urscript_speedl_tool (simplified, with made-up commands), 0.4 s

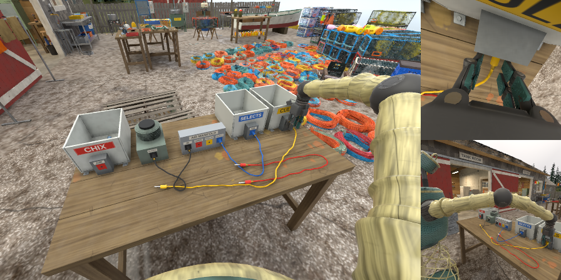R 503 604 853, 0 100 -1, 95 0 32, 40. Base. Head -11 40. Camera 1490, 0 64 76, 100 0 0

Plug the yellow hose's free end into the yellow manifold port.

speedl(in_tool([-0.058, -0.170, -0.076, 0.00, 0.00, 0.00]), a=5)
rq_move(164)
set_base([0.000, 0.000, 0.003])
set_head([0.00, 0.00])
